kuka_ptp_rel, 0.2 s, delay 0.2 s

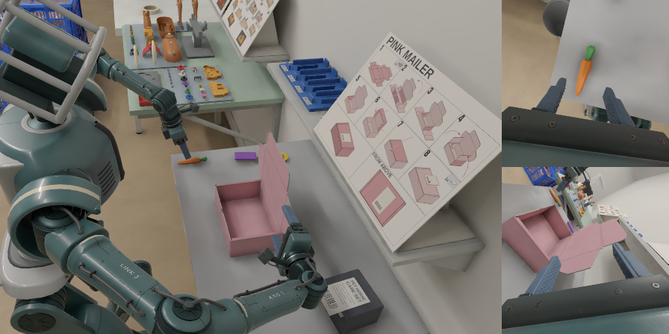R joints 85 55 -106 76 3 65 -6, 525 -185 201, 6 99 -13, 21 11 97, 86. L joints 55 85 -72 132 63 -70 56, 360 332 70, 28 1 -96, 7 -100 1, 62. Torso joints 375. Base. Camera 215 -849 981, 24 73 -64, 96 -26 6

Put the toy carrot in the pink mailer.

R: PTP_REL {A1 -1.32, A2 1.64, A3 0.58, A4 4.15, A5 5.86, A6 -6.74, A7 6.94}
